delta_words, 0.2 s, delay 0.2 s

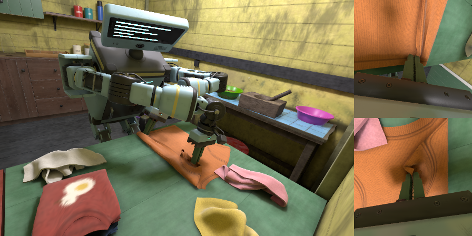R 118 402 529, -15 98 -12, -75 -19 -64, 4. L -95 404 708, -38 87 -32, -66 -50 -56, 2. Base. Camera 1203, 5 41 91, 99 -12 0

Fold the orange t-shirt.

R right 1 tipaway 0 close 1 L right 2 away 1 close 2
